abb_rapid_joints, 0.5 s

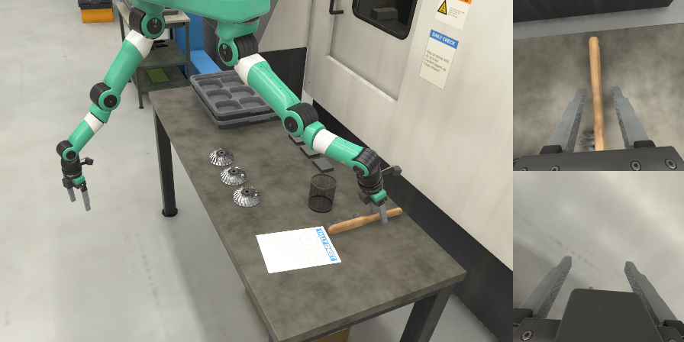R joints 15 33 21 0 -54 -15, 352 -295 496, 0 0 -100, 0 -100 0, 80. L joints 80 56 34 157 82 70, 0 750 745, -35 21 -91, 52 85 -1, 40. Torso joints 144. Base. Camera 1083 992 1627, -68 -44 -58, -57 82 4
T_ROB_R: MoveAbsJ [15.2,33.3,20.5,0.0,-53.9,-15.2], vmax, fine, tool0;
T_ROB_R: g_MoveTo 80.0;
T_ROB_L: MoveAbsJ [80.2,56.4,33.6,157.1,81.5,69.9], vmax, fine, tool0;
T_ROB_L: g_MoveTo 40.3;
Set_torso [143.7];
Set_base [0.0,0.0,0.0];

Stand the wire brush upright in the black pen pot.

T_ROB_R: MoveAbsJ [15.2,33.3,20.6,0.0,-53.9,-15.2], vmax, fine, tool0;
T_ROB_L: MoveAbsJ [80.9,57.8,29.0,157.5,78.1,70.5], vmax, fine, tool0;
T_ROB_L: g_MoveTo 0.3;
Set_base [-0.1,0.1,0.0];
